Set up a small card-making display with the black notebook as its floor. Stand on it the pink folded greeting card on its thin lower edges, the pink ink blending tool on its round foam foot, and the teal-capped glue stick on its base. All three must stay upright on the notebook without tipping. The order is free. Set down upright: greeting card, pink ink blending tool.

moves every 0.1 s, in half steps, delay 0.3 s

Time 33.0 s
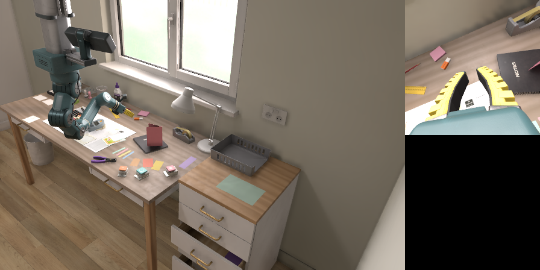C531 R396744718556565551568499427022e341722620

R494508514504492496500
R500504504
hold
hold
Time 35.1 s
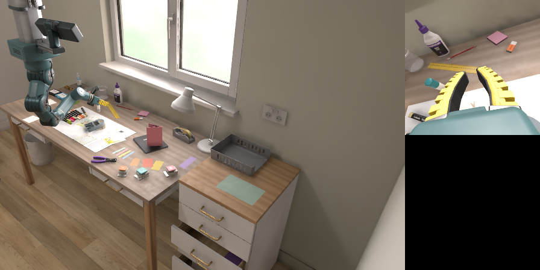C531 R339748766553557563577500436022e290724658

B468500501
B478500501
B489500500
hold
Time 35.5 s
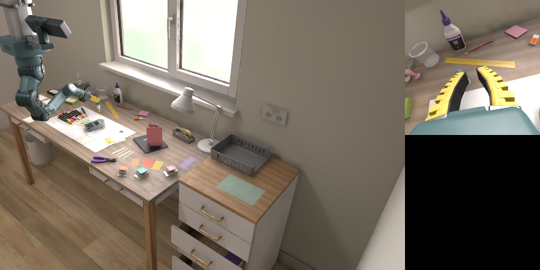C531 R322748779553557563577500436022e273724672

hold
hold
hold
R500500500500500500518
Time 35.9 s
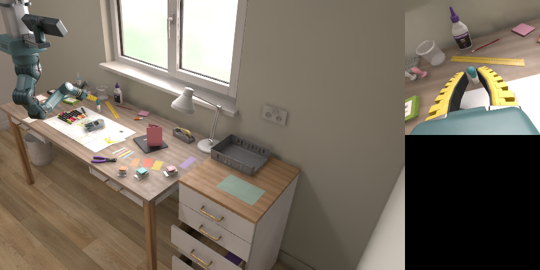C531 R317748783553557563577500436022e268724675

hold
hold
hold
hold
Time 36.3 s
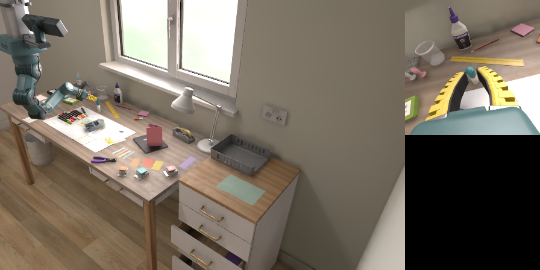C531 R318748783553557563577500436026e269724675

R498508506
R496520516500502500500
R499532524
R507542526
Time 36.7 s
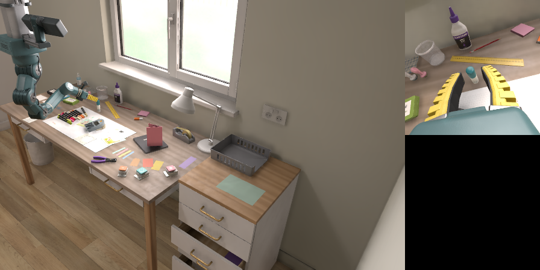C531 R317748783553557563577500436041e269724675

R516550522
R518548520
R516542516
R512534514
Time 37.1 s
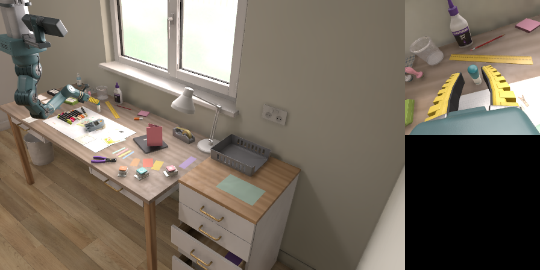C531 R318756788553557563576499436041e269726679

R508522508
R504508504
hold
hold
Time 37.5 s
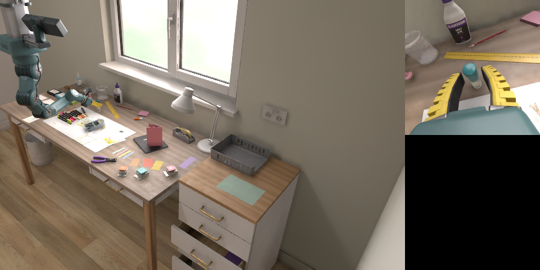C531 R321765791553557563576499436041e270727684

R498500500502500500476
hold
hold
hold
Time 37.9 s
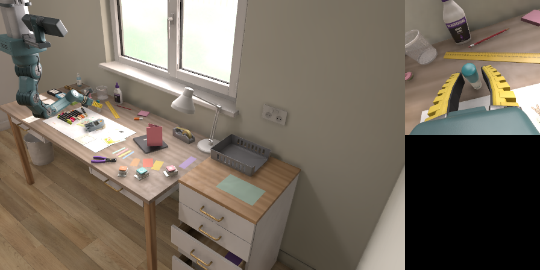C531 R322765792553557563577500436041e270728685

R500500500500500500493
hold
hold
R500490500
